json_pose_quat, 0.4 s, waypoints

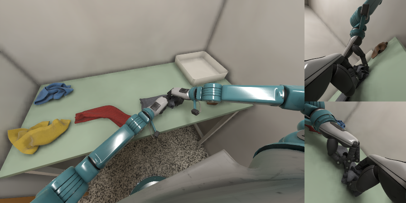R 462 -273 821, 20 11 -97, 87 44 23, 20, tips 15 29 125, 21 65 125, 4 64 125. L 455 -237 823, 32 -63 -71, -32 63 -71, 0, tips 22 -44 80, 17 -47 124, 6 -44 75. Base. Head -22 52. Camera 158 -28 1305, 57 -23 -79, -38 -93 0
{"right": {"position": [0.462, -0.273, 0.821], "rotation": [0.059, 0.519, 0.847, 0.099], "gripper": 0.020, "thumb": [0.015, 0.029, 0.125], "index": [0.021, 0.065, 0.125], "middle": [0.004, 0.064, 0.125]}, "left": {"position": [0.455, -0.237, 0.823], "rotation": [0.092, -0.215, 0.898, -0.372], "gripper": 0.000, "thumb": [0.022, -0.044, 0.080], "index": [0.017, -0.047, 0.124], "middle": [0.006, -0.044, 0.075]}, "base": [0.000, 0.000, 0.000], "head": [-0.385, 0.908]}

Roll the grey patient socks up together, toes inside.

{"right": {"position": [0.465, -0.272, 0.821], "rotation": [0.067, 0.518, 0.845, 0.112], "gripper": 0.005, "thumb": [0.015, 0.038, 0.125], "index": [0.021, 0.058, 0.125], "middle": [0.004, 0.056, 0.125]}, "left": {"position": [0.455, -0.237, 0.824], "thumb": [0.021, -0.044, 0.080], "middle": [0.005, -0.044, 0.075]}, "base": [0.000, 0.000, -0.001], "head": [-0.382, 0.908]}
